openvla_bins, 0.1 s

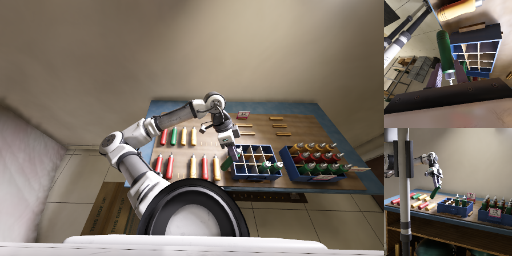R 166 103 523, 42 84 35, 21 -46 86, 30. Base. Camera 1451, 0 -61 -79

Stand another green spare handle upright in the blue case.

144 130 124 136 157 132 38 128 128 128
